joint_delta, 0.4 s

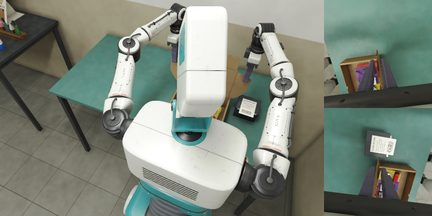R joints 107 2 -109 29 -66 96 -65, 624 -117 254, 0 0 -100, -100 -2 0, 18. L joints 106 23 -101 45 104 -97 -67, 615 256 255, 0 0 -100, 100 2 0, 18. Torso joints 367. Base. Camera -290 -77 1018, 58 26 -77, 42 -91 1

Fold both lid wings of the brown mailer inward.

R500500500500500500500494 L500501500501500500500494 B500500500
